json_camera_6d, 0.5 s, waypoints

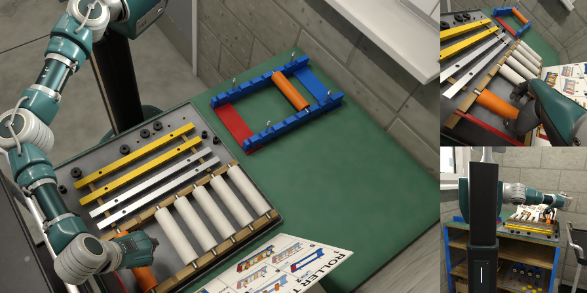R -205 260 924, -13 55 82, 82 -41 41, 43, tips 15 18 124, 23 75 125, 6 76 125, -10 40 66, -22 39 60. Base. Camera 1013, 5 -51 -86
{"arm": {"position": [-0.205, 0.260, 0.924], "rotation": [-0.564, -0.726, 0.394, 0.815, -0.411, 0.408], "gripper": 0.043, "thumb": [0.015, 0.018, 0.124], "index": [0.023, 0.075, 0.125], "middle": [0.006, 0.076, 0.125], "ring": [-0.010, 0.040, 0.066], "little": [-0.022, 0.039, 0.060]}, "base": [0.000, 0.000, 0.000]}

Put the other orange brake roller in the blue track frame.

{"arm": {"position": [-0.207, 0.276, 0.952], "rotation": [-0.564, -0.726, 0.393, 0.815, -0.412, 0.408], "gripper": 0.026, "thumb": [0.015, 0.028, 0.124], "index": [0.024, 0.070, 0.125], "middle": [0.006, 0.066, 0.125], "ring": [-0.010, 0.040, 0.066], "little": [-0.021, 0.039, 0.060]}, "base": [0.000, 0.000, 0.000]}
